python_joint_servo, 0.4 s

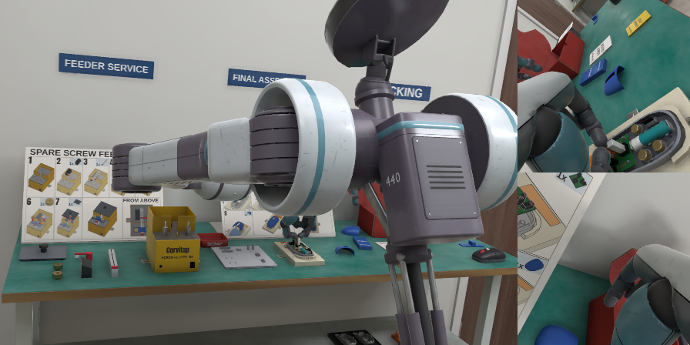R joints 120 54 -104 83 54 -71 66, 867 -480 137, -10 -18 -98, 86 -50 0, 41, tips 21 16 153, 21 100 155, 9 54 93. L joints 101 25 -91 99 66 -40 -10, 698 -167 51, 27 -8 -96, -9 99 -10, 0, tips 24 -45 133, 27 -67 136, 9 -55 82. Torso joints 436. Base. Camera -741 604 563, 90 -39 -19, -38 -92 9
right.servo_j([2.099, 0.943, -1.819, 1.456, 0.936, -1.239, 1.153])
right.gripper.move(0.041)
right.move_thumb(0.021, 0.016, 0.153)
right.move_index(0.021, 0.100, 0.155)
right.move_middle(0.009, 0.054, 0.093)
left.servo_j([1.760, 0.437, -1.590, 1.729, 1.155, -0.694, -0.180])
left.gripper.move(0.000)
left.move_thumb(0.024, -0.045, 0.133)
left.move_index(0.027, -0.067, 0.136)
left.move_middle(0.009, -0.055, 0.082)
torso.move(0.436)
base.move(0.000, 0.000, 0.000)

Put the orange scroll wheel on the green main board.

right.servo_j([2.024, 0.920, -1.849, 1.422, 0.888, -1.166, 1.215])
right.gripper.move(0.042)
right.move_middle(0.009, 0.054, 0.092)
left.servo_j([1.800, 0.452, -1.569, 1.760, 1.179, -0.730, -0.163])
left.gripper.move(0.001)
left.move_thumb(0.024, -0.041, 0.133)
left.move_index(0.026, -0.074, 0.136)
left.move_middle(0.009, -0.055, 0.087)
